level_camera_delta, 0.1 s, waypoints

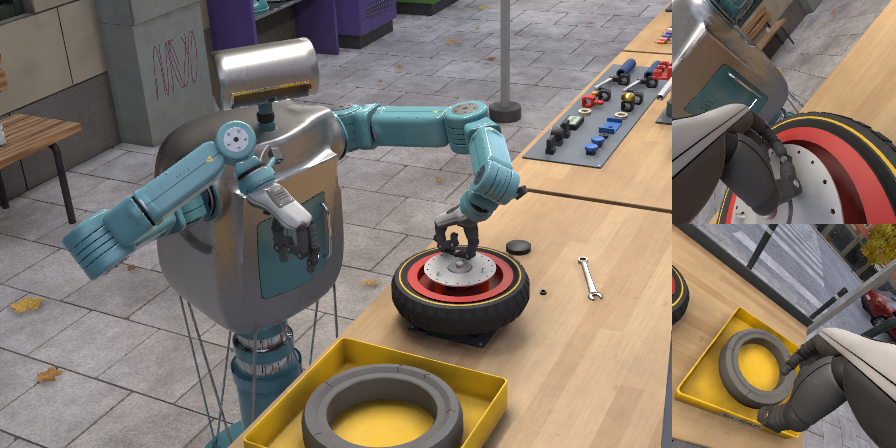R -125 748 1401, 0 100 0, 72 0 -70, 32, tips 16 15 124, 15 79 126, 6 44 74. L 171 905 1657, 0 100 -1, 75 -1 -66, 2, tips 18 -34 106, 18 -58 107, 6 -44 63. Base. Camera 1020, -3 44 90, 100 8 0

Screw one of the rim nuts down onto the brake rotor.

R500501500500500500499t500500500m500500498 L500501502501542499498t500497499i501502499m500500500 B500500500
